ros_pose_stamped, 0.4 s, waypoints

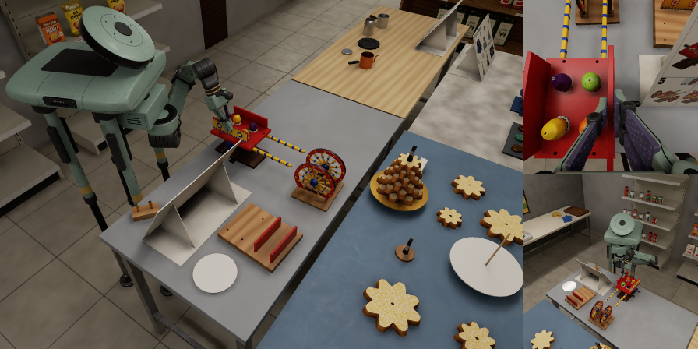R 480 77 198, 39 -18 -90, -41 -91 0, 7. Base. Camera 830 -1123 1140, -13 70 -70, 98 18 0
pose: {position: {x: 0.4800, y: 0.0765, z: 0.1978}, orientation: {x: 0.953, y: -0.206, z: 0.217, w: 0.048}}
gripper: {position: 0.0069}
base: {forward: 0.0000, left: 0.0000, turn_left: 0.000}

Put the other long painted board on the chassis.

pose: {position: {x: 0.4800, y: 0.0765, z: 0.1938}, orientation: {x: 0.953, y: -0.207, z: 0.217, w: 0.048}}
gripper: {position: 0.0000}
base: {forward: -0.0009, left: -0.0002, turn_left: 0.000}
